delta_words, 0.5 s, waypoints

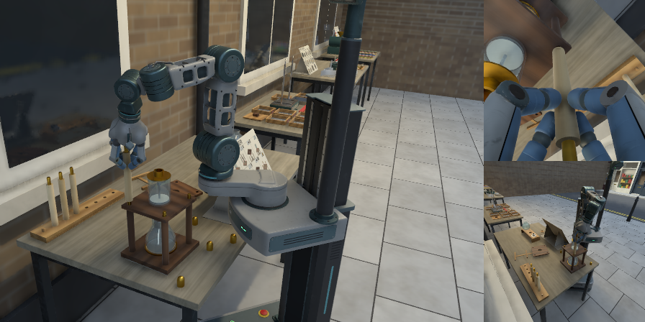R -321 486 1110, -16 95 27, -85 -27 45, 18, tips 0 -18 157, 18 0 157, 0 19 158, -18 0 157. Base. Camera 835, 2 39 92, 100 -6 0

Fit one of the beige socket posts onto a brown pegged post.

R down 12 away 1 tipaway 0 close 15t500511495i484500492m501484492r513500493 B500500500
